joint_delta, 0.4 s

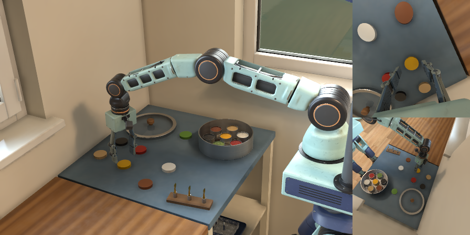R joints -8 71 3 43 -5 63 28, 724 104 57, 6 -2 -100, 29 96 0, 67. Torso joints 381. Base. Camera -254 1245 990, 48 -74 -47, -85 -52 -5

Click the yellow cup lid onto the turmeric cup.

R499532498486500482501500
